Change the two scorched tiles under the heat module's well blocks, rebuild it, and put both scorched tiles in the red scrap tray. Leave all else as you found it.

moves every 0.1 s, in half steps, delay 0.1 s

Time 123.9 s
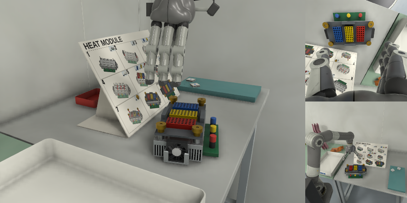C520 R511537408500600500471500404152t500408676i530590678m500590678r470590678e577431344

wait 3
Re497490504
R500502500e495482507
Re494478510
Re494476510
Re494474510
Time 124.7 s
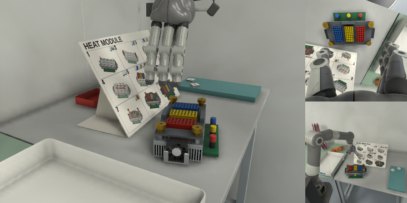C520 R511537408500600500471500404152t500408676i530590678m500590678r470590678e575426345

Re493470513
Re491468513
Re490466516
Re490466516
Re490466516
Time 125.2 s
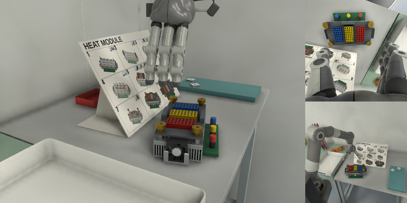C520 R511537408500600500471500404152t500408676i530590678m500590678r470590678e573417350

Re490468516
Re490468516
Re488468517
Re488470517
Re489472514
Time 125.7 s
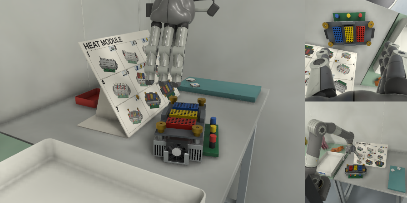C520 R511537408500600500471500404152t500408676i530590678m500590678r470590678e569409354

Re491476513
R500498500e493478513
Re494482510
R500498500e495486507
Re497490504
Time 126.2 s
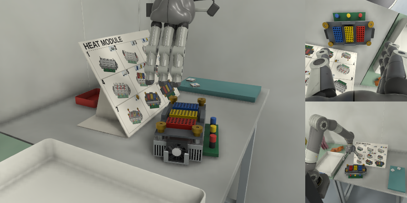C520 R511537408500600500471500404152t500408676i530590678m500590678r470590678e567404358

hold
hold
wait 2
R500498500
R499498498
B500500499
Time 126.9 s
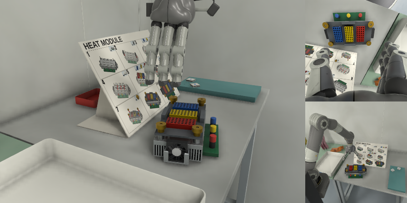C520 R511537408500600500471500404152t500408676i530590678m500590678r470590678e567403358

B500500498
B500500497
R497500499 B500500497
R496500497500498500500 B500500496
R496500496 B500500495
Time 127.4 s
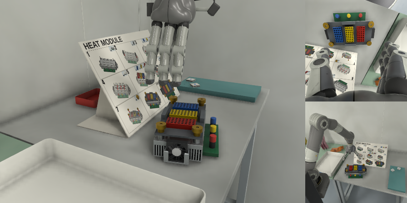C520 R512537408500600500471500404152t500408676i530590678m500590678r470590678e567403358

R496500496 B500500495
R495500494500498500500 B500500495
R494500492 B500500494
R494498492500498500500 B500500493
R492498493500498500500 B500500492
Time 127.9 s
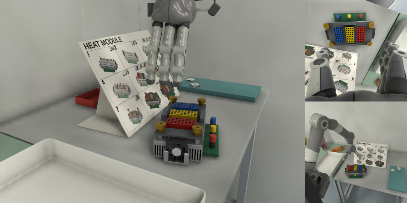C520 R512537409500600500470500405152t500408676i530590678m500590678r470590678e568403359

R491500491500498500500 B500500492
R490500489500496500500 B500500492
R490500489 B500500491
R490500489500498500500 B500500490
R487500488500496500500 B500500490
